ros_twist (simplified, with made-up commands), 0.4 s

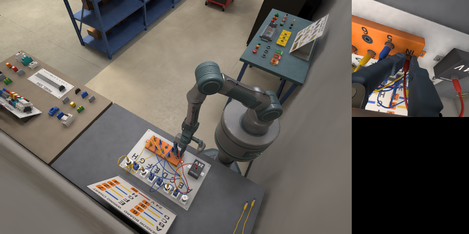R 39 -449 59, 30 -30 -91, 72 69 1, 12. Base. Camera 493 -655 1254, -52 18 -84, 25 97 5

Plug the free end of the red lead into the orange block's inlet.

twist: {linear: {x: 0.003, y: -0.002, z: -0.017}, angular: {x: -0.01, y: 0.01, z: 0.00}}
gripper: {position: 0.000}
cmd_vel: {linear: {x: 0.000, y: 0.000}, angular: {z: 0.000}}
